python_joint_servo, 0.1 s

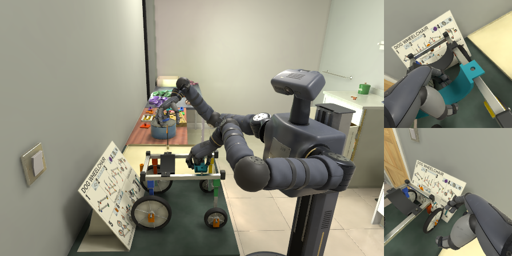R joints 63 63 -18 99 92 -93 34, 510 -332 1126, -5 50 -87, 100 9 0, 63, tips 15 8 124, 24 86 126, 6 86 125, -10 40 66, -21 40 59. L joints 101 12 -84 116 64 -86 98, 424 -101 1007, -2 -18 -98, -98 20 -2, 42, tips 15 -18 124, 23 -74 125, 6 -74 125, -10 -43 56, -22 -42 50. Torso joints 614. Base. Camera 697 804 1523, -24 -91 -35, -97 25 1
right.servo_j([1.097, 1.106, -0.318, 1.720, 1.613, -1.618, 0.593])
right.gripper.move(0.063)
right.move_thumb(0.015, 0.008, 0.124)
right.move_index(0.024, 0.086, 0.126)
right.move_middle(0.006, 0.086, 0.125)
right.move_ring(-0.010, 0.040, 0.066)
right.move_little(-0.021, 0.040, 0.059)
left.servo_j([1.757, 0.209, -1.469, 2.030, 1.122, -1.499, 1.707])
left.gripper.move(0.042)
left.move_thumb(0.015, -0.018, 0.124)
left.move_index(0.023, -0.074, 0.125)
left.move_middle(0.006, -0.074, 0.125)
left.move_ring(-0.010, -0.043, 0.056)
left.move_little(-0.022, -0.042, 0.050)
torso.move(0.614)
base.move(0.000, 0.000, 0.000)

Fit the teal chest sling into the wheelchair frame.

right.gripper.move(0.064)
right.move_little(-0.022, 0.040, 0.058)
left.servo_j([1.747, 0.205, -1.483, 2.031, 1.108, -1.503, 1.717])
left.gripper.move(0.027)
left.move_thumb(0.017, -0.040, 0.119)
left.move_index(0.023, -0.064, 0.123)
left.move_middle(0.006, -0.064, 0.122)
left.move_little(-0.021, -0.041, 0.051)
